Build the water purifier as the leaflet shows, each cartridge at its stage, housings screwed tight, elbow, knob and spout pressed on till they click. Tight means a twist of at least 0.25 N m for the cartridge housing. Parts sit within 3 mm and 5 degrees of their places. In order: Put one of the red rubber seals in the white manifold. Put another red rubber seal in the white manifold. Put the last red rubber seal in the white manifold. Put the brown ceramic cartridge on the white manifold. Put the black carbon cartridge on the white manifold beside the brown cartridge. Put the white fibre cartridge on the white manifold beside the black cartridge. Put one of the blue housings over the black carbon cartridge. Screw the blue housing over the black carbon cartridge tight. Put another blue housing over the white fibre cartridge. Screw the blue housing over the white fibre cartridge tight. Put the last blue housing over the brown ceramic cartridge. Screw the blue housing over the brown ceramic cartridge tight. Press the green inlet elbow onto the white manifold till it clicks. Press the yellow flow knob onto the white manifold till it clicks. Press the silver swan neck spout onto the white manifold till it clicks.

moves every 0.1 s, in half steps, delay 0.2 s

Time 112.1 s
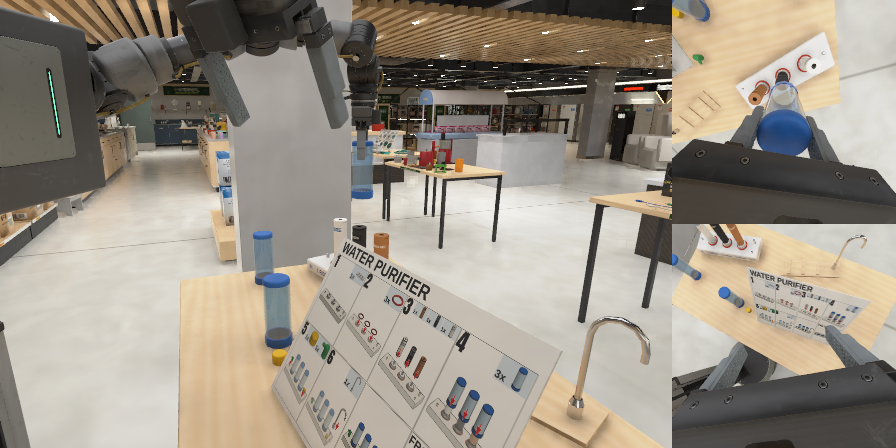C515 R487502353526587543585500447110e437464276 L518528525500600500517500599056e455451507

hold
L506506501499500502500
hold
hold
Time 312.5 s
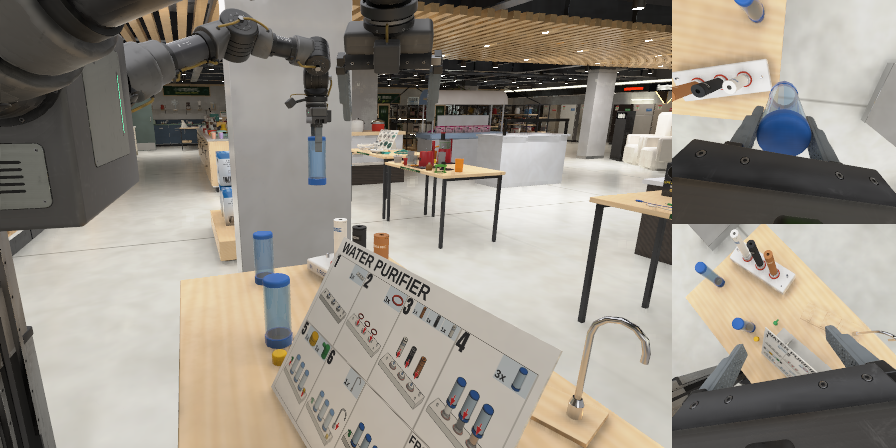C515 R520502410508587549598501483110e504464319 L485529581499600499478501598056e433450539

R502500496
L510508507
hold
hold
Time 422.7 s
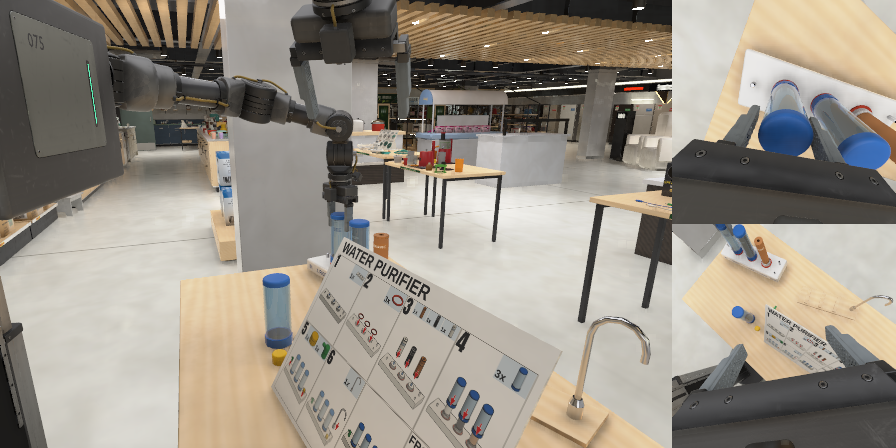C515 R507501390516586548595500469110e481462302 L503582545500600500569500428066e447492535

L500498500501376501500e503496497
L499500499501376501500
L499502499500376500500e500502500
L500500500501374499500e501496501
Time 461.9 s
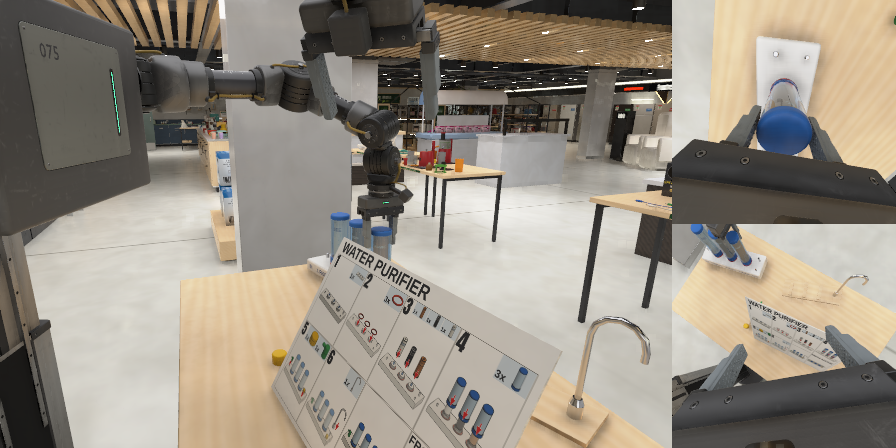C515 R512501372522586545590500457110e475463290 L528583505500600500409500458069e476484519

hold
R499500502 L499498502
hold
L499500502
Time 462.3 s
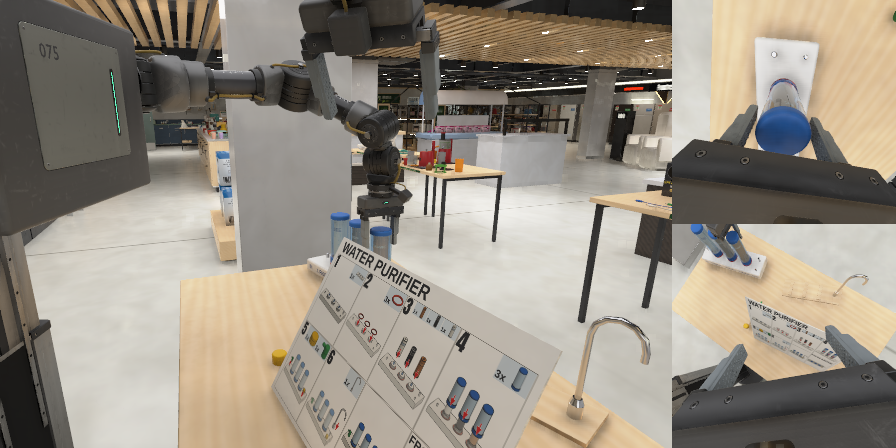C515 R512501372522586545590500457110e475463290 L528583505500600500408500460071e476484519

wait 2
L500490500
L500480500
L502464497500498500500
L502456491499494502503
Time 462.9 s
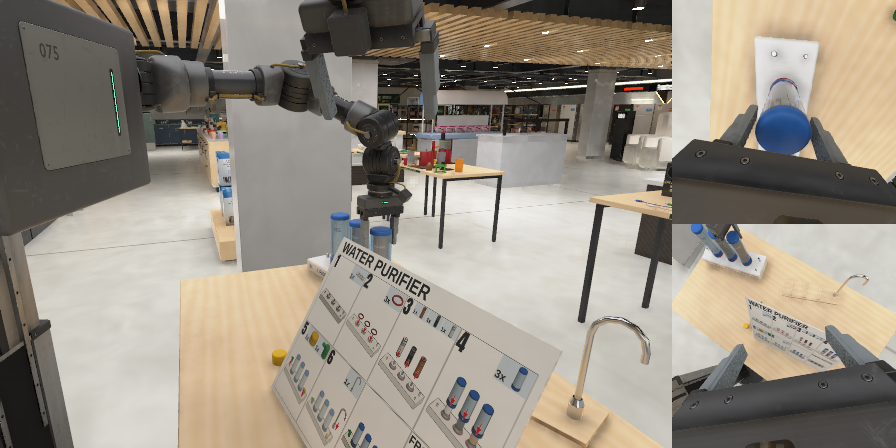C515 R512501372522586545590500457110e475463290 L528582506500600500408500460071e476483520

L511458476498482503500
L519472456495466506494
L531496428491446511500
L534522407489430517487
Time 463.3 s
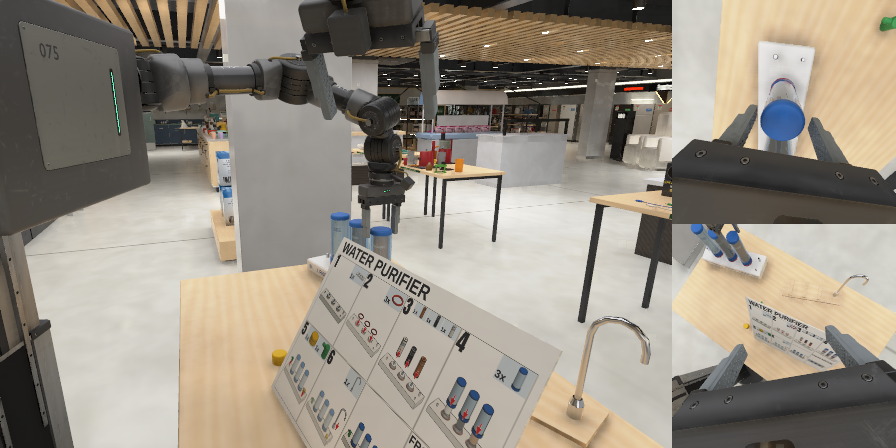C515 R512501373522586545590500457110e475463290 L529575504499600499411499455074e476479519

L524540390490420520500
L509548381492414524496
L487554379493412525500e525556428
L469556380495412529496e514554443
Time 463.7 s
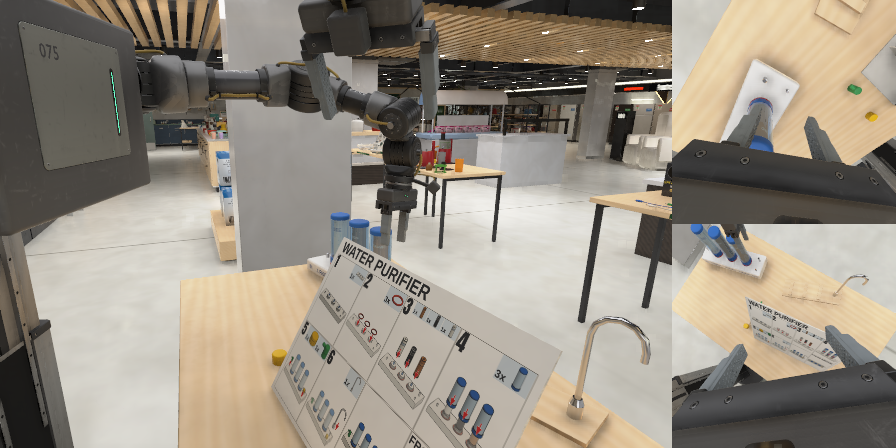C515 R512501372522586545590500457110e475463290 L535577486491599490440487421061e484486504

L451556387498414532500e504552465
L441556394500414536495e497558480
L427556408502414537500e490566507
L414558421503416538497
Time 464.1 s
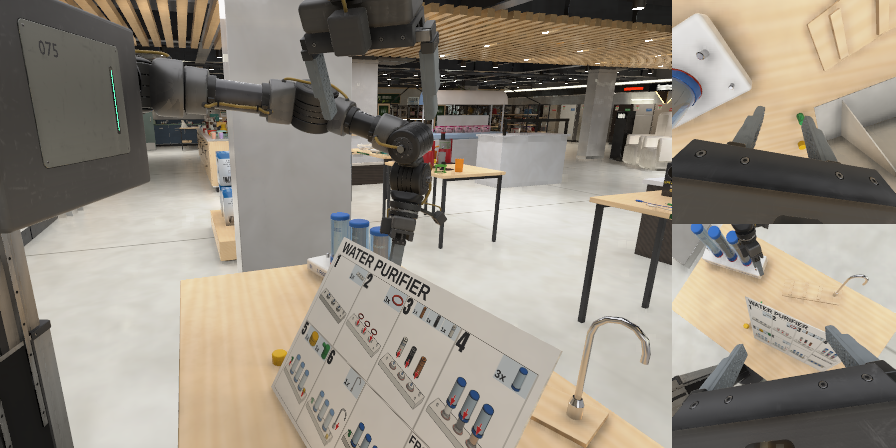C515 R512501372522586545590500457110e475463290 L530589462481596478501478402053e488498491

L410552440506426538500
L416544458504438534500
L436532471505454526500
L458522483504470518500
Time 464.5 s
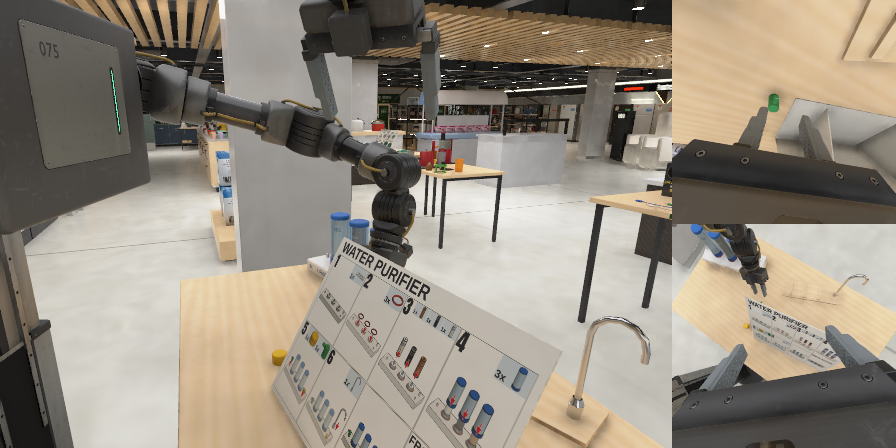C515 R512501372522586546590500457110e475463290 L514600445472590467558489419045e484512494

L480510490500486510500
hold
hold
L500498500500500500500
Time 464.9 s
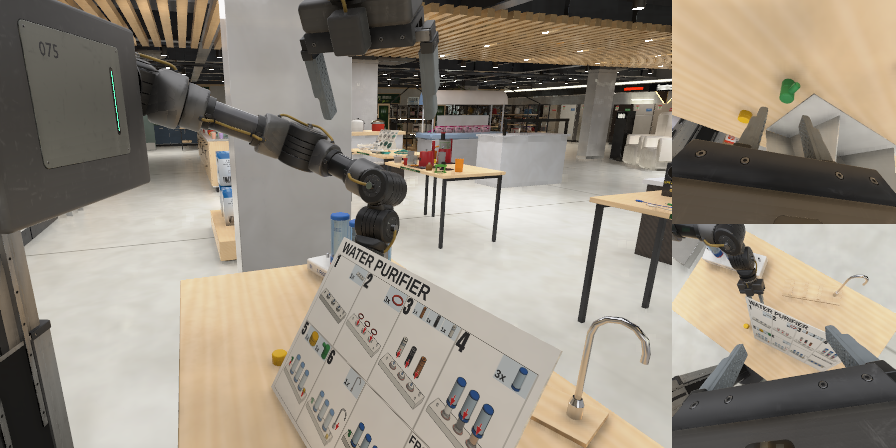C515 R512501372522586545590500457110e475463290 L504605441468587462576500435045e480519498

hold
hold
L500500500
hold
R500500500
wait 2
L500508500
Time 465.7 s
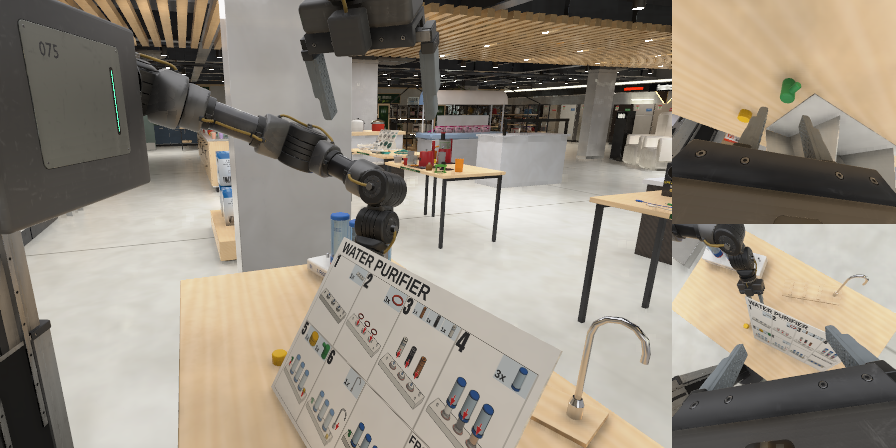C515 R512501372522586545590500457110e475463290 L504605441468587462576500435045e480519498

L500518500
L499532502500498500500e498522496
L500540503
L500544503500498500500
L502536501
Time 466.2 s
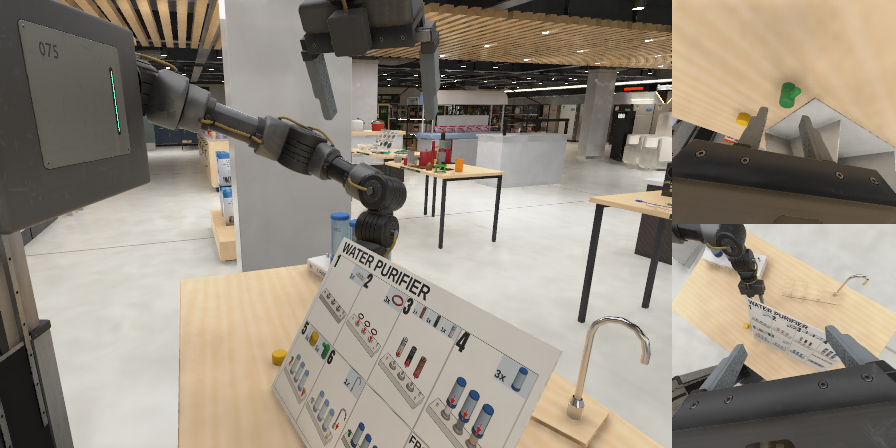C515 R512501372522586545590500457110e475464290 L504608441468587462577500436045e480521497

L500526500501498498500
L500514500
hold
hold
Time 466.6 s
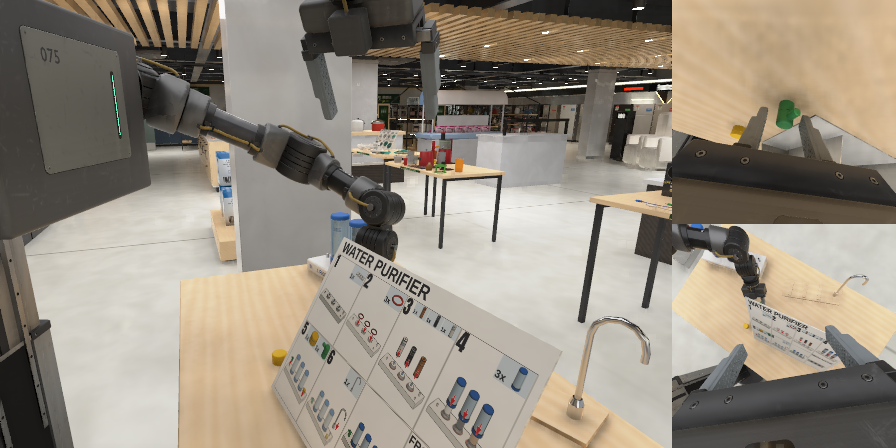C515 R512501372522586545590500457110e475464290 L504616441468587461577500437045e479525494

hold
L500500500500500500463
hold
hold
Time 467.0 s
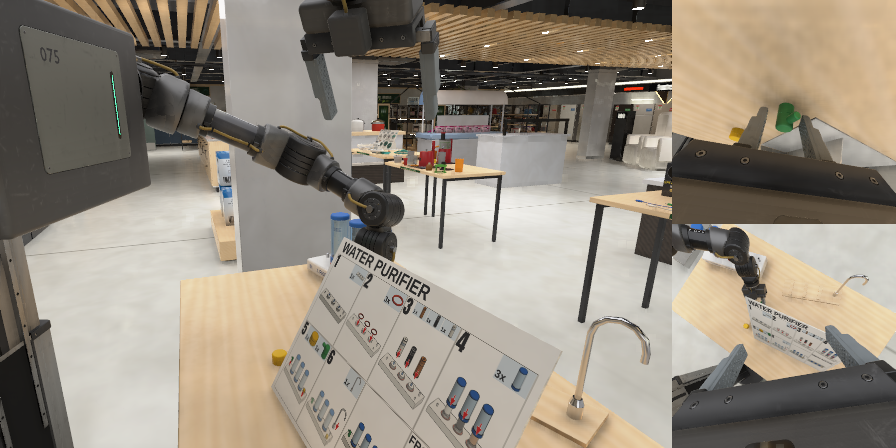C515 R512501372522586545590500457110e475464290 L504616441469587462578500437045e479526494

hold
hold
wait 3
L499490502
L498482506500498500500
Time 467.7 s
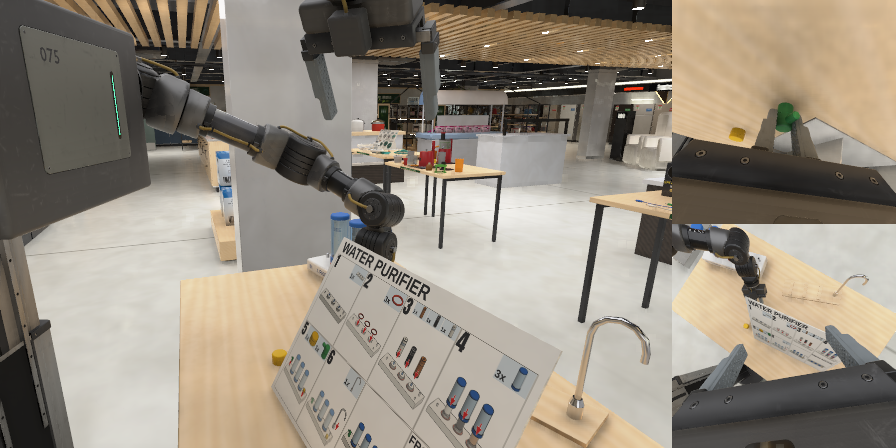C515 R512501372522586545590500457110e475464290 L504617441469587462578500437020e479526494

L491470521503492500500
L484462541506486499500
L473458568508476499500
L463458590508468499500
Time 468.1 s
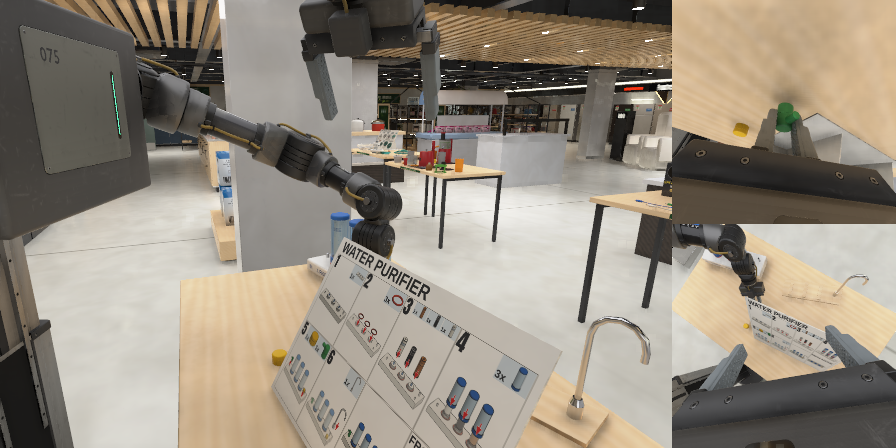C515 R512501372522586546590500457110e475464290 L503612444470588462580501440020e478525498

L456460610510462497500
L454462616510458497500
L452464622510456497500
L452464622508456499500
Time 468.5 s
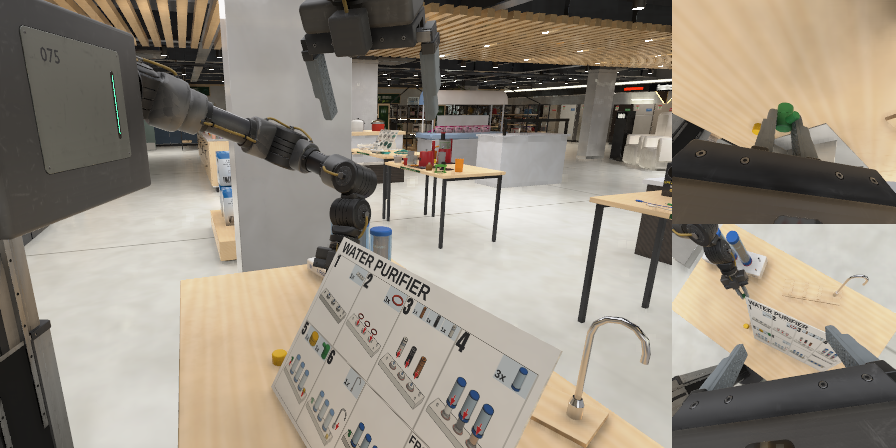C515 R512501373522586546590500457110e475464290 L496604463481591462592502460020e467521521

L452464622507454498500
L454464619505454496500
L450464621504456495500
L452464622502456497500
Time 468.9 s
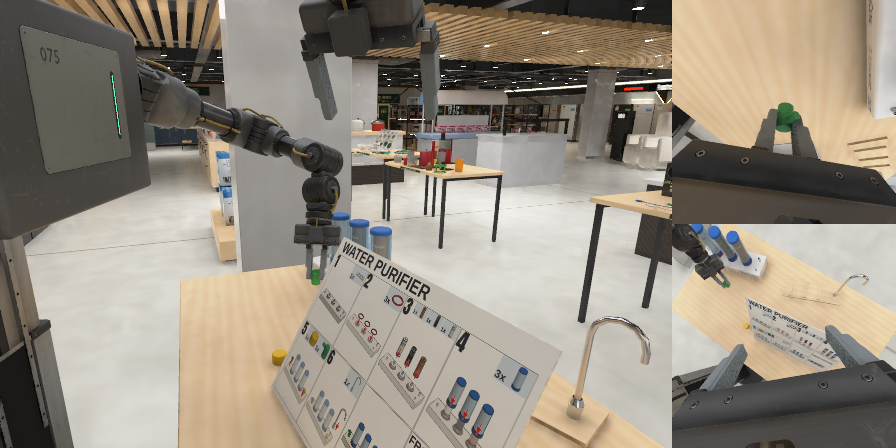C515 R512501372522586546590500457110e475464290 L486597487495593464600502491020e446514544

L453464620500454497500
L456466620498454496500
L465472617496456495500
L480482614496456495500
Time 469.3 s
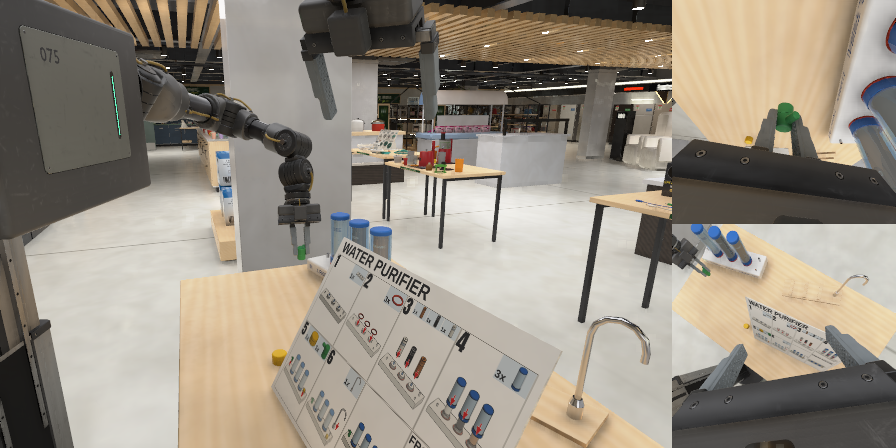C515 R512501373522586546590500457110e475464290 L476589512509594466597500523020e421502557

L509502610495454494500
L537522602492456494500
L562540596492456494500
L579552591492456494500
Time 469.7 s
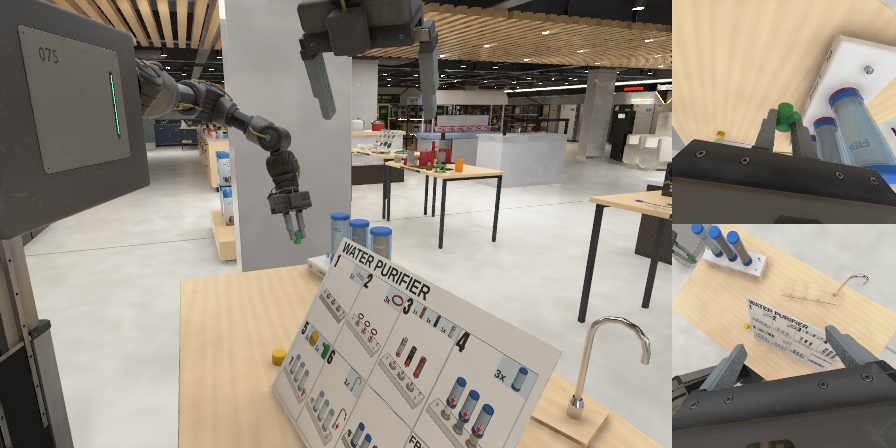C515 R512501372522586546590500457110e475464290 L474587535523592467585497553020e405491561

L579552581492460494500
L569546568491466495500e554544486
L549532548494476495500
L534518531495484496500
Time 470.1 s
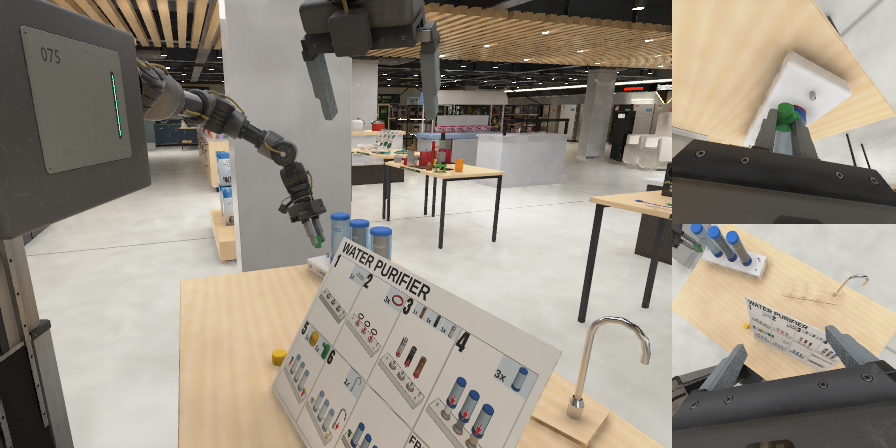C515 R512501373522586545590500457110e475464290 L489597553535588470566499575020e412499560

L515510514
hold
hold
hold
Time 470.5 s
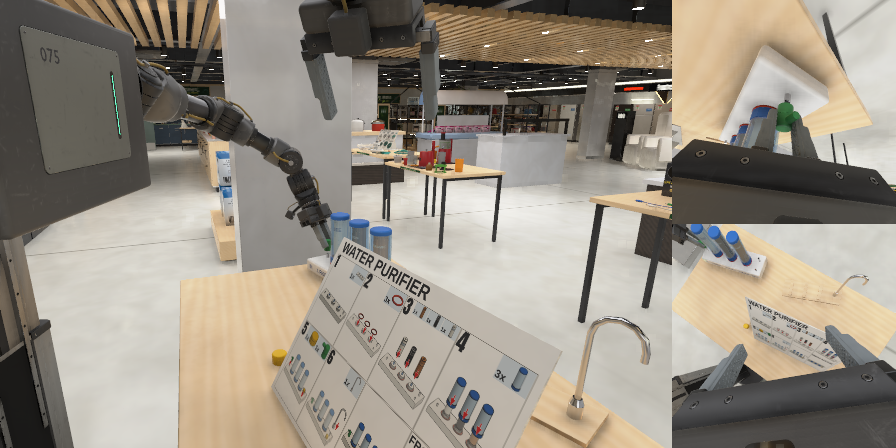C515 R512501372522586545590500457110e475464290 L495601559540587470559501581020e418504558

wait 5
L501500498
hold
hold
hold
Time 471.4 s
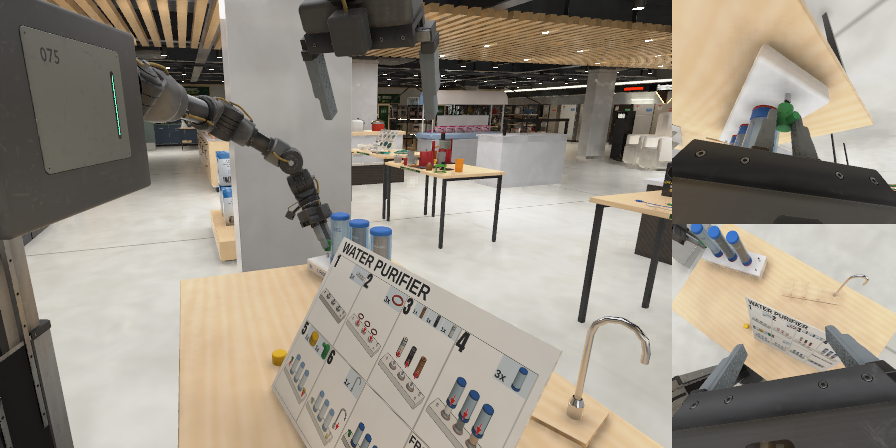C515 R512501372522586545590500457110e475464290 L495601558540587470559500581020e418504558

L501500498
L504504498
L504508498501500498500
L501510498
L498512499
L498512499
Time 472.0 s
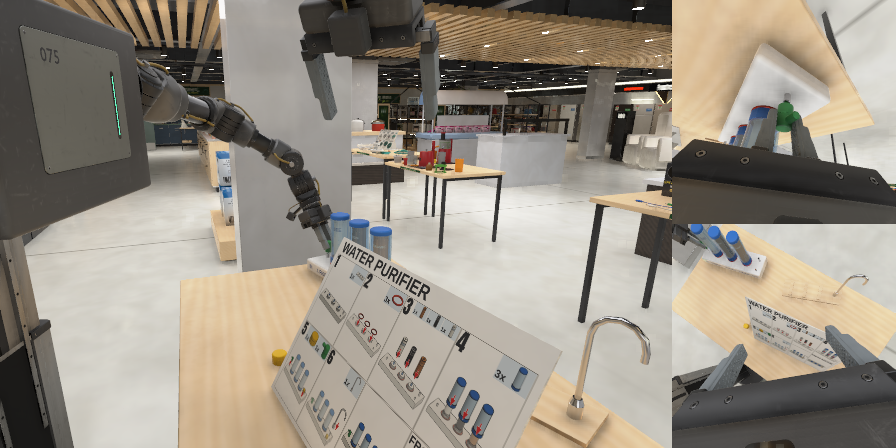C515 R512501372522586545590500457110e475464290 L496602558540587471559500581020e419505558

L500512500
L500514500
L500518500
L500522500
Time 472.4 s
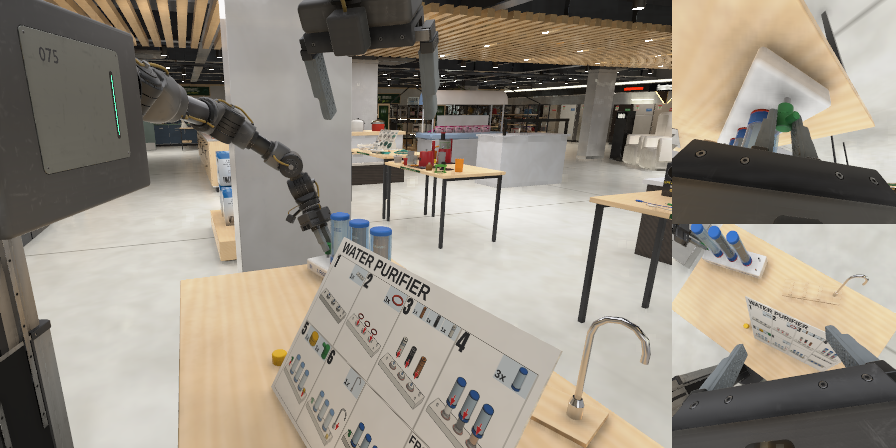C515 R512501372522586546590500457110e475464290 L495603558541587471559499581020e419506557

L501526498
L502504501
L506498499
hold
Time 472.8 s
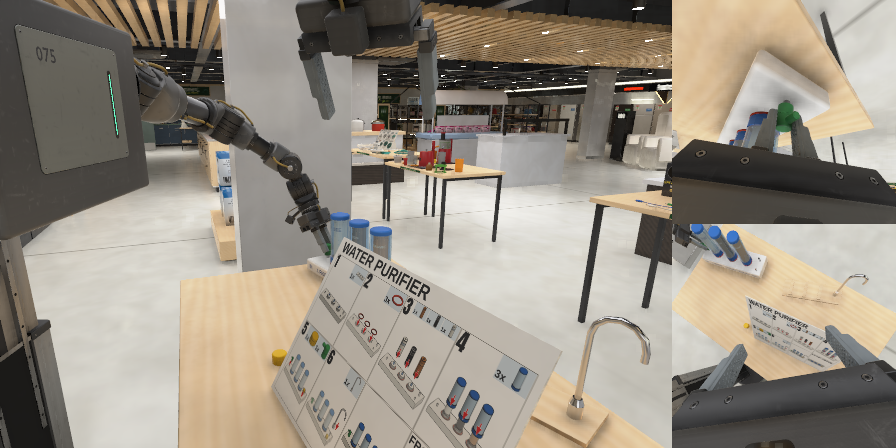C515 R512501372522586546590500457110e475464290 L495605559541587472559499581020e420506557

hold
hold
hold
L502500497
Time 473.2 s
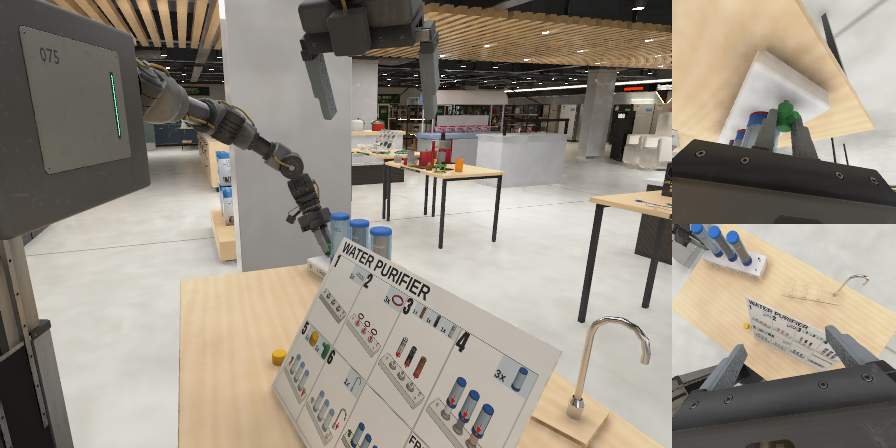C515 R512501372522586545590500457110e475464290 L495604559540587471559500581020e420506557

L504504495
L504506495
L504506495
hold
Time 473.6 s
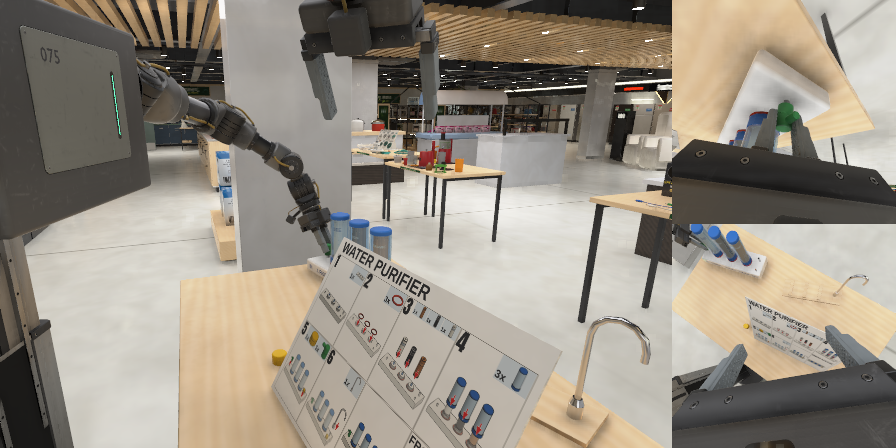C515 R512501373522586545590500457110e475464290 L495605559540587471559500581020e419506557

hold
L502504497
hold
L504504495
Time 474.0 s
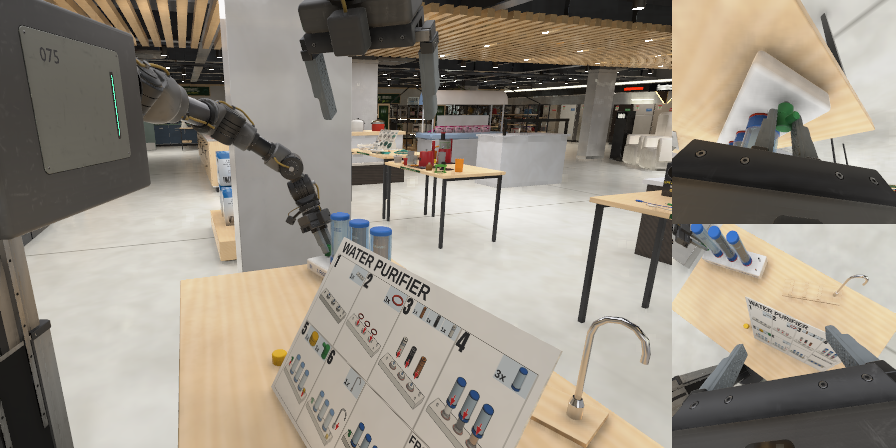C515 R512501373522586545590500457110e475464290 L495605559540587471559499581020e420506557

hold
L504504495
hold
L504504495
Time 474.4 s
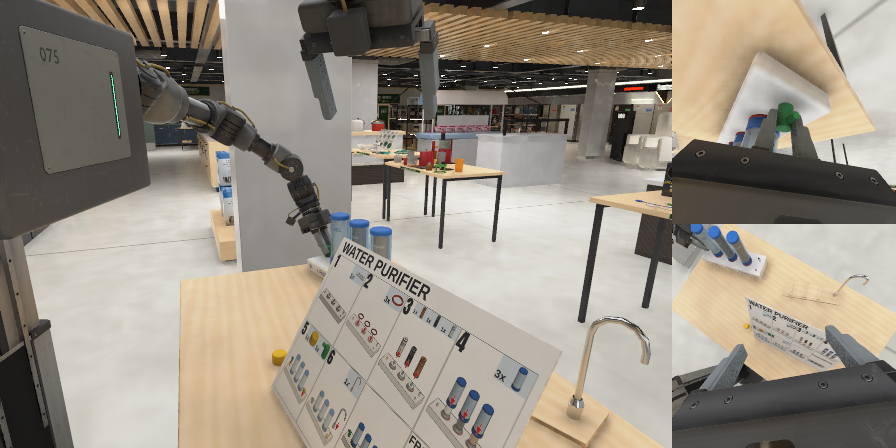C515 R512501373522586545590500457110e475464290 L495606559540587471559499581020e420507557

hold
L504504495
hold
L504504495
L504506495
hold
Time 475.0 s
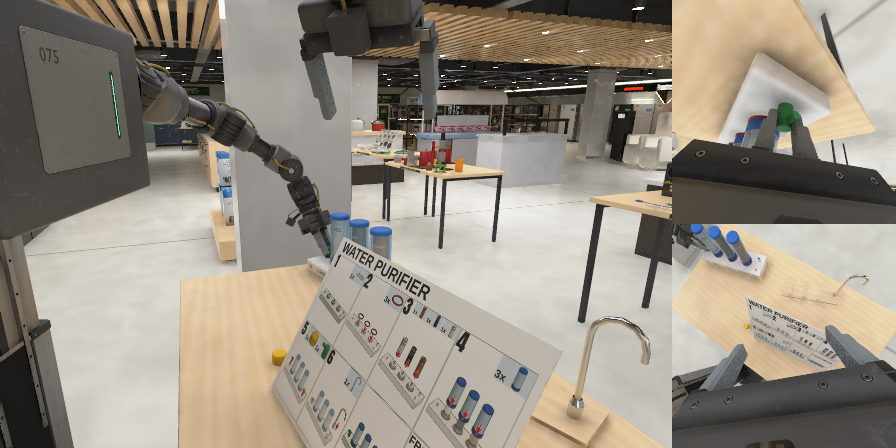C515 R512501372522586545590500457110e475464290 L495606559540587471559499581020e420507557

hold
L502506497
hold
L501508498
L501510498499500502500
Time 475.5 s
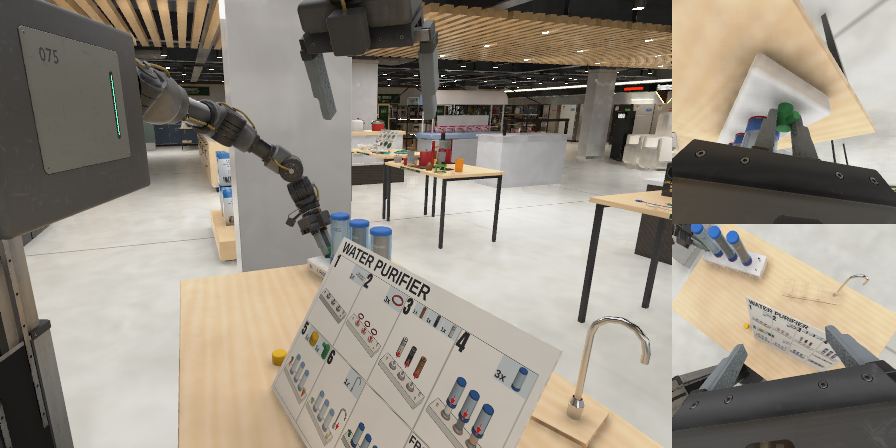C515 R512501372522586545590500457110e475464290 L495606559540587471559500581020e420508557

L501512498
L501514498
L501516498497500500500
hold
